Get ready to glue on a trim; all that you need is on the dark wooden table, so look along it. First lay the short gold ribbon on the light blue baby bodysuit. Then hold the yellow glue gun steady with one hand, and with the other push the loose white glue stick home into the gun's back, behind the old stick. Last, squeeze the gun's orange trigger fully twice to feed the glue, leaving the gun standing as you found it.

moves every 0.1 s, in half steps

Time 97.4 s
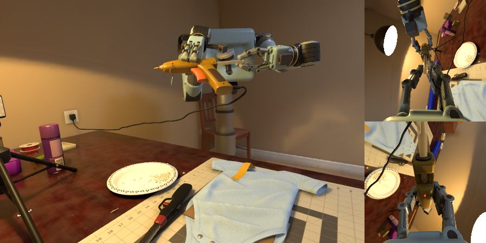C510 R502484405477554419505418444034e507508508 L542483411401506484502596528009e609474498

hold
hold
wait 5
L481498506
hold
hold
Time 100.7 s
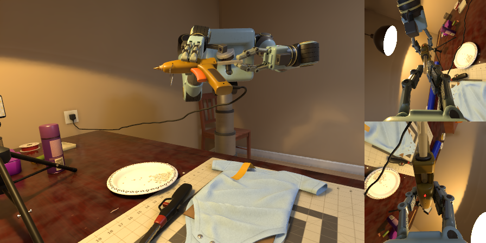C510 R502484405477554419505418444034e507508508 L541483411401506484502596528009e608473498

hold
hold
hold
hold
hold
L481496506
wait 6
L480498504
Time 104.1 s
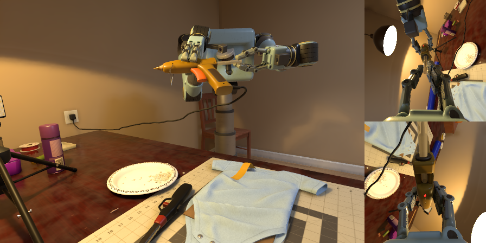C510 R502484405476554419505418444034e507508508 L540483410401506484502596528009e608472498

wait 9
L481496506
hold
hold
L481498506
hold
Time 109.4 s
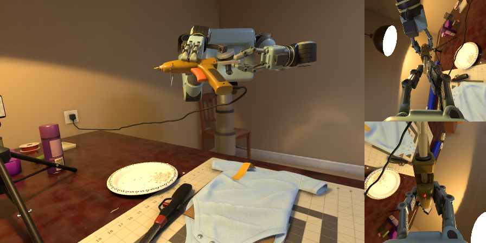C510 R502484405477554419505418444034e507508508 L539483410402506484502596528009e608471498

L480496504
hold
hold
hold
hold
L481498506
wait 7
L481498506
hold
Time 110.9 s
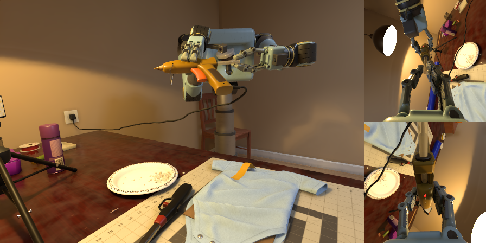C510 R502484405477554419505418444034e507508508 L538484410401506484502596528009e608470497

hold
hold
L481496506
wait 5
L481496506
hold
hold
hold
L481496506
hold
hold
hold
L481496506
hold
hold
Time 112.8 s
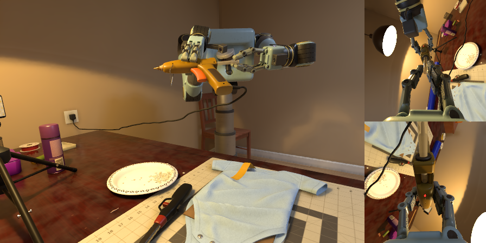C510 R502484405476554419505418444034e507508508 L538484410401507484502596528009e607469497

hold
L481496506
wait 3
L481498506
hold
L481496506
hold
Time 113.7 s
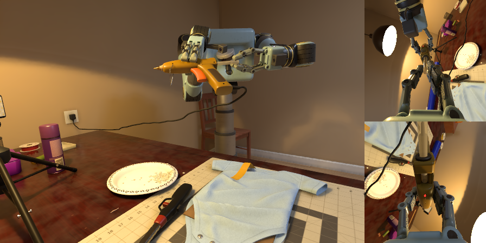C510 R502484405476554419505418444034e508508508 L538484410401506484502596528009e607469497

hold
hold
L479496507
hold
L481496508
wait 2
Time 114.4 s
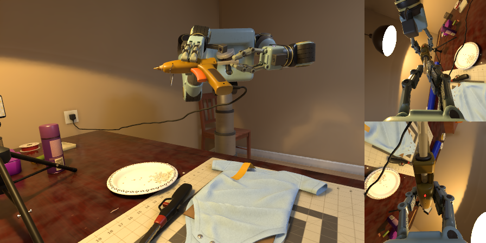C510 R502484405477554419505418444034e507508508 L538484410402507484502596528009e607470497

L481496506
hold
L481496506
hold
hold
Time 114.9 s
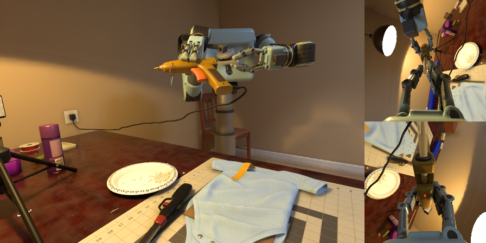C510 R502484405476554419505418444034e507508508 L537484410401507484502596528009e607469497

L479496507
hold
hold
L481498508
hold
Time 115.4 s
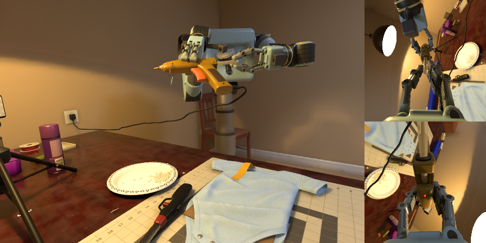C510 R502484405476554419505418443034e507508508 L537484410402506484502596528009e607468497

hold
L481496506
hold
hold
hold
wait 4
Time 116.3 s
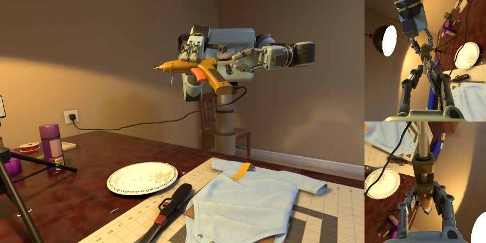C510 R502484405476554419505418444034e508508508 L537484410401506484502596528009e607468496

L479496507
hold
L481496508
hold
L481498508
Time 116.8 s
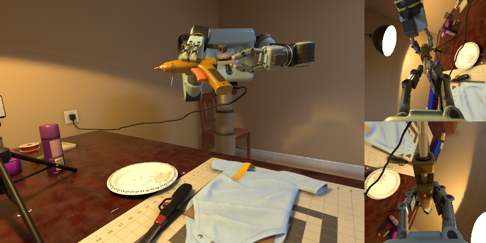C510 R502484405477554419505418444034e507508508 L537483410402507484502596528009e607468497

L479498507
hold
L481496508
hold
hold
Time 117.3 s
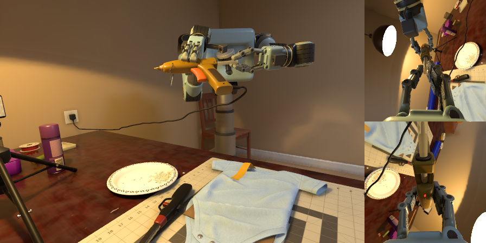C510 R502484405477554419505418444034e507508508 L537484410402507484502596528009e607468496

hold
L479498507
hold
L481496508
hold
L481496508
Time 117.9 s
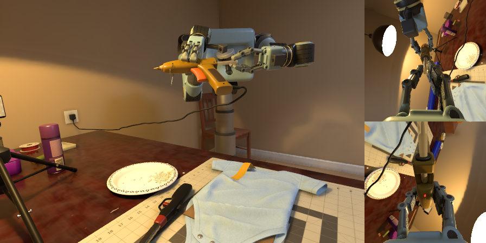C510 R502484405476554419505418444034e507508508 L537484410402507484502596528009e607468496

hold
hold
hold
L479496507
hold
L481496508
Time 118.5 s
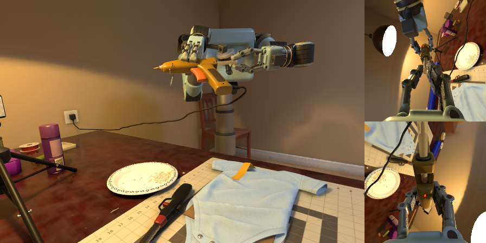C510 R502484405476554419505418444034e508508508 L536484410401506484502596528009e607466496

hold
hold
hold
hold
L479496507
hold
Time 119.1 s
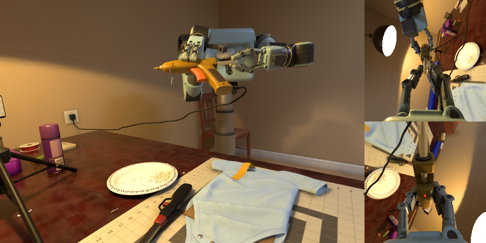C510 R502484405476554419505418444034e507508508 L536484410401506484502596528009e607467496

L481496508
hold
hold
hold
L479498507
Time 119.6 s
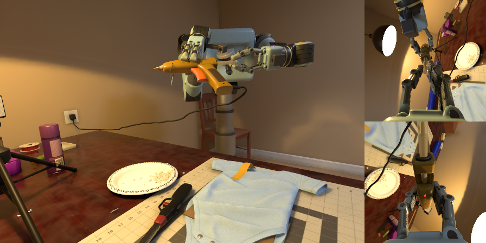C510 R502484405476554419505418444034e507508508 L536484410402506484502596528009e607467496

hold
L481496508
hold
L481496508
hold
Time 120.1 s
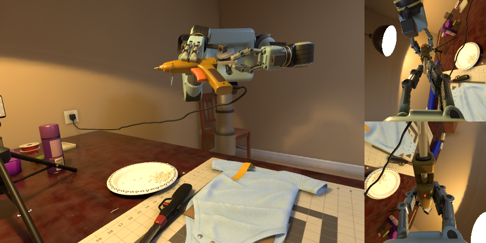C510 R502484405476554419505418444034e507508508 L536484410401506484502596528009e607467496

hold
hold
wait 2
L479496507
hold
L481496508
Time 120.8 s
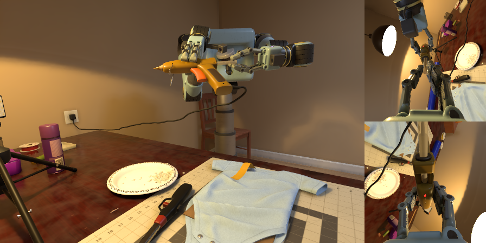C510 R502484405476554419505418444034e508508508 L536484409401506484502596528009e607465495

hold
hold
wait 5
L479498507
hold
L481496508
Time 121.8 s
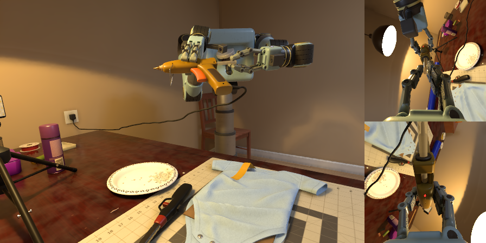C510 R502484405476554419505418444034e508508508 L536484409401506484502596528009e607464495

hold
hold
hold
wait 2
L479496507
hold
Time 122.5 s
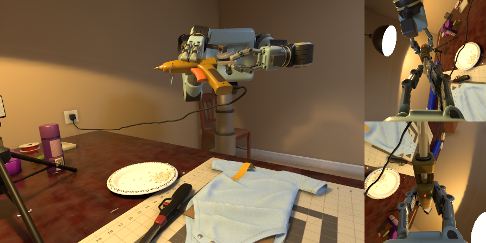C510 R502484405476554419505418444034e508508508 L536484409401506484502596528009e607464495

L481496508
hold
L481498508
hold
hold
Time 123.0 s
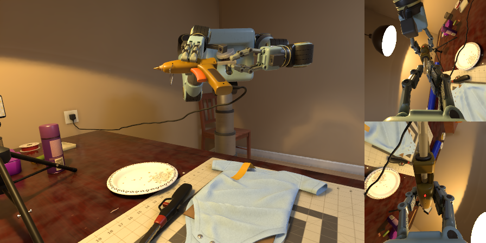C510 R502484405476554419505418444034e508508508 L536484409401506484502596528009e607463495

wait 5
L479496509
hold
L481498508
hold
hold
L481496508
hold
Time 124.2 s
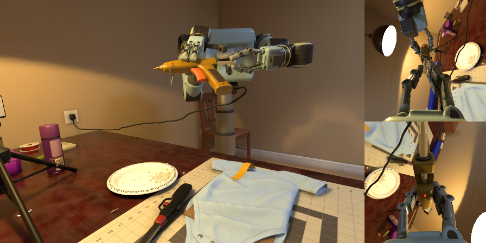C510 R502484405476554419505418443034e508508508 L535484409401506484502596528009e607463495

hold
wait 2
L479498509
hold
L481496508
hold
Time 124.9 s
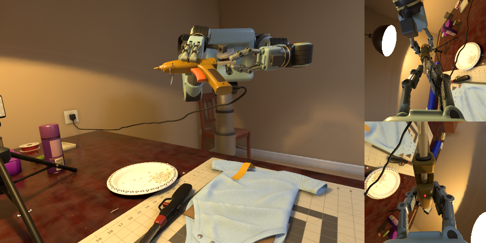C510 R502484405476554419505418444034e508508508 L535484409401506484502596528009e607462495

L481496508
hold
hold
hold
hold
hold
hold
L479496509
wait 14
L479498509
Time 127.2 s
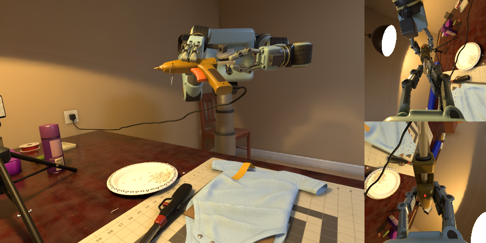C510 R502484405476554419505418444034e507508508 L535484409402506484502596528009e607462495

hold
L481496508
hold
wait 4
L479496509
hold
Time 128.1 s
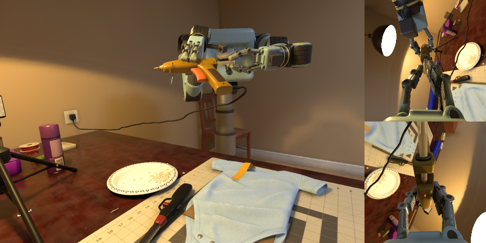C510 R502484405476554419505418444034e507508508 L534484409402506484502596528009e606461495

L481496508
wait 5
R517498502
hold
R519498504
R519496504
R521496503
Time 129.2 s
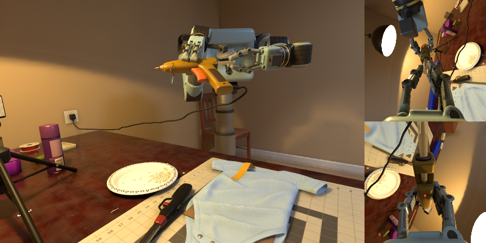C510 R502484405476554419505418444034e508508508 L535484409402506484502596528009e607461495

hold
R519498504
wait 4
L480496511
hold
hold
hold
L482498510
hold
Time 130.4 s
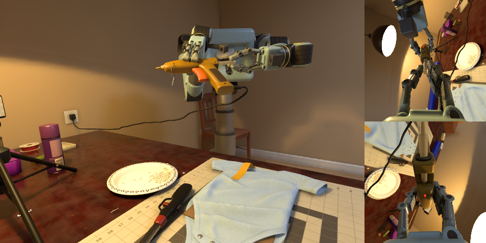C510 R503484405476554419505418443034e509508508 L535484409402506484502596528009e607461495

hold
L479496509
hold
hold
hold
L482496510
hold
hold
L479496509
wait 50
L490496510e492530508
L499496513e493558516
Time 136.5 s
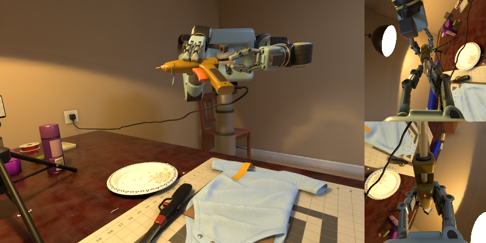C510 R503484405477554419505418443034e509508508 L535484409401507484502596528009e607463495

L505496511
L504498509498502502522
L502496508
L501498506500502500500
hold
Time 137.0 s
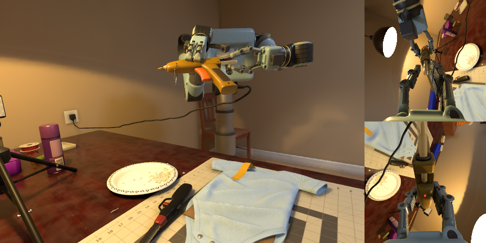C510 R505484405478554419505418443034e510508508 L536483411401506485502596527030e606471498

hold
hold
L502498502
L517500504
L536502506
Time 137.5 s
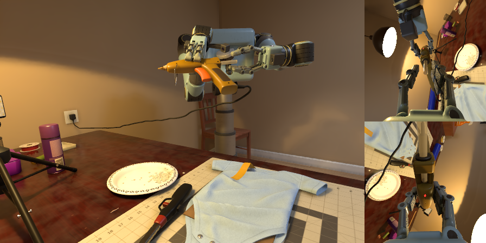C510 R505484405478554419505418443034e510508508 L537483411401506485502596528031e607472498

L549504509500500500503
L554504510
L554504510
L554504510
L556504510
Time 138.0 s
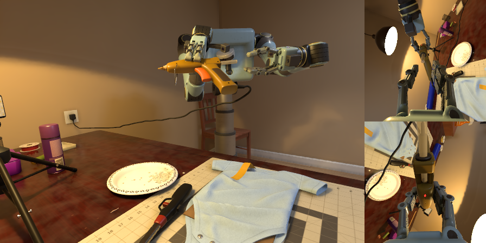C510 R505484405478554419505418443034e510508508 L550485413401507485502596528034e613481501

L556504510
L554502510498500502503
L552504511
L545504508500500500500
L536502506
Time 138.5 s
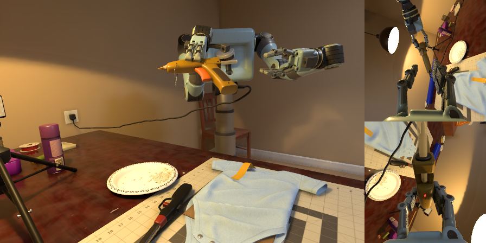C510 R505484405478554419505418443034e510508508 L565486415401506485502596527037e620486503

L519502504
hold
hold
hold
hold
R490512510508490506500
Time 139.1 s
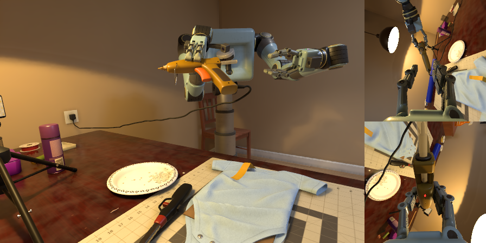C510 R505484405478554419505418443034e510508508 L567486416401506485502596528037e621487504

R476528522519478518500
R460544534527466529500
R454554539534458533500
R450558542536454533500
R451560544538452532500
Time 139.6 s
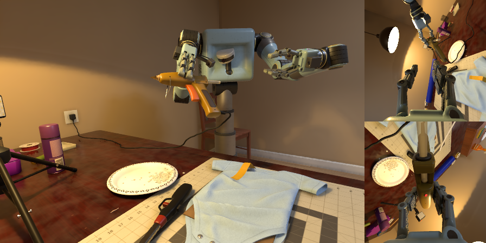C510 R496496413487569429542439433034e492510511 L567486416401506485502596528037e621487504

R449562546538450532500
R449562548538450532500
R448562549537448528500
R448564549538448524500
R448566549540446522500
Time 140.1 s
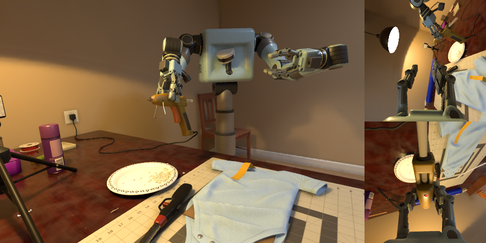C510 R484511424493585448579473445034e472507517 L567486416401506485502596528037e621487504

R452570550541446519500
R455574547544448513500
R460580542545454506500
R468582532543466500500
R481582523541476499500
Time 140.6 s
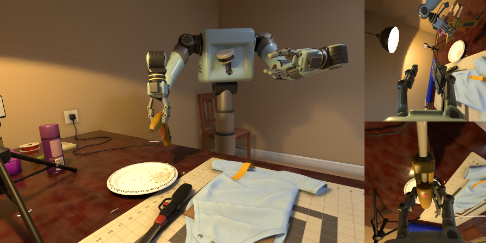C510 R472531435499598482598498482034e465505518 L567486416401506485502596528037e621487504

R493566514534488498500
R499548506526496498500
R503534503520502498500
R503528503518502498500
R502524502516500498500
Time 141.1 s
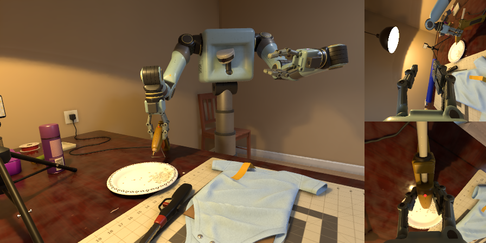C510 R471546438502600508599499488034e473503510 L567486416401506485502596528037e621487504

R500518502514500499500
R500510502
R500504502
hold
hold
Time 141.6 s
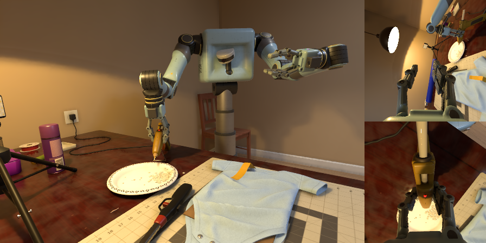C510 R471549438503599517599499488034e475502507 L567486416401506485502596528037e621487504

hold
R500504500
R500510500
R500512502
R500510502
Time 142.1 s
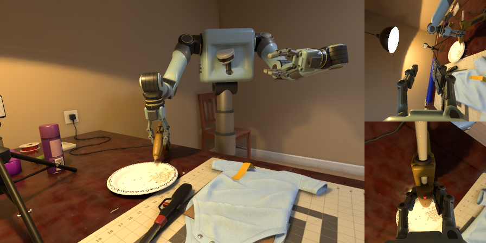C510 R471551438503599516599499488034e475502507 L567486416401506485502596528037e621487504

R500510500
R500498500500500500500
hold
hold
hold
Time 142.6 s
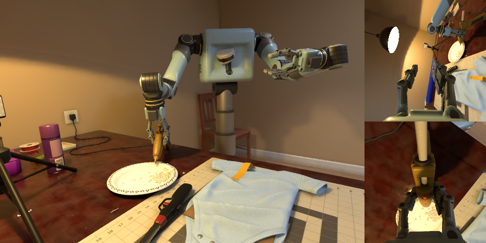C510 R471552438503599516599499488034e475502508 L567486416401506485502596528037e621487504

hold
hold
R500498500500500500529
hold
hold
hold
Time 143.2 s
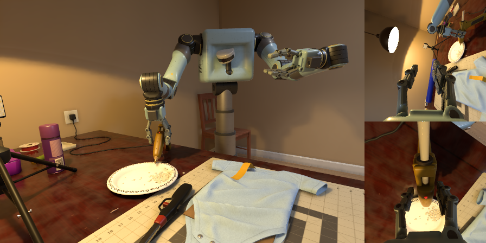C510 R471551438503599516599499488054e475502508 L567486416401506485502596528037e621487504

hold
hold
R500496500498500500500
R498478498490502500500
R500460498480498504500
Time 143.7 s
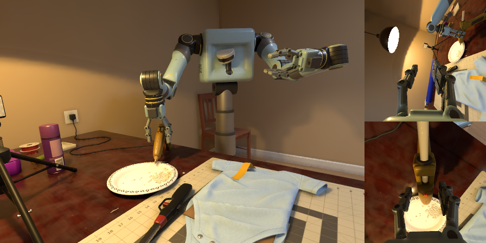C510 R471549437503599511599499488063e474502509 L567486416401506485502596528037e621487504

R503446497474482512500
R513448495476462522500
R519470492489444531500
R523496493506434537500
R526514496523432538500
